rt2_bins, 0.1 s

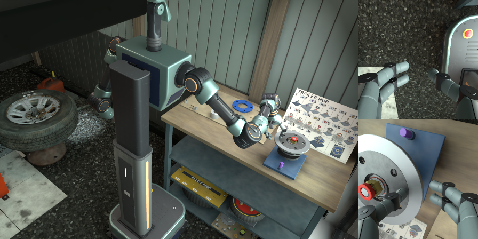R 437 -552 989, 11 -33 -94, -31 88 -35, 35, tips 0 -26 145, 12 26 147, -12 26 147. L 104 330 594, -2 12 -99, -8 -99 -12, 30, tips 0 24 145, 12 -23 147, -12 -23 147. Base. Camera -883 -828 2028, 64 45 -62, 61 -79 6

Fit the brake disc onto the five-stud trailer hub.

0 129 125 128 128 128 128 180 128 128 128 128 128 128 128 128 128 128 128 128 128 128 128 195 128 128 128 128 128 128 128 128 128 128 128 128
